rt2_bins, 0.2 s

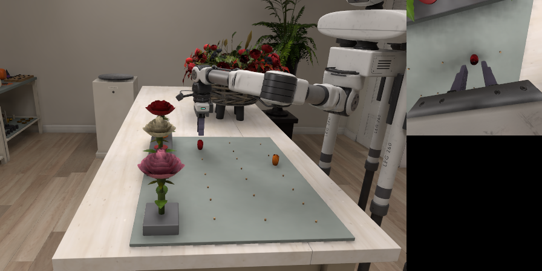R 690 -217 989, 0 0 -100, -17 -99 0, 33. Base. Camera 1036 895 1381, -29 -90 -33, -96 29 4

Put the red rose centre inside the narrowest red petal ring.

0 128 128 118 127 127 129 180 128 128 128
